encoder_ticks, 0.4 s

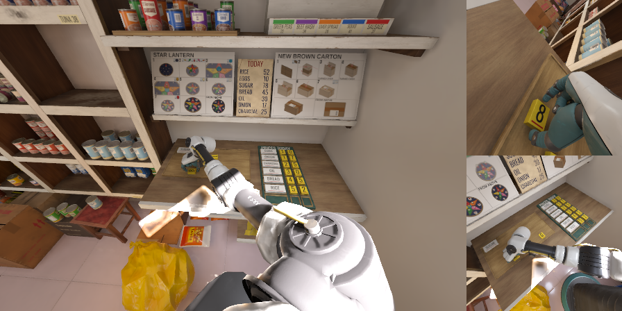R joints 52 16 40 39 -65 -66, 658 -335 28, 14 -11 -98, 71 70 2, 33, tips 15 14 124, 15 80 126, 6 44 74, -10 40 66, -21 39 60. Torso joints 448. Base. Head -45 40. Camera 53 -65 660, 54 -54 -65, -71 -71 0
2640,2230,2500,2490,1305,1296,33,15,14,124,15,80,126,6,44,74,-10,40,66,-21,39,60,448,0,0,2048,1536,2504

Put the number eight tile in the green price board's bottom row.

2639,2230,2493,2492,1312,1291,33,15,14,125,15,80,126,6,44,74,-10,40,66,-21,39,59,448,0,0,2048,1537,2504
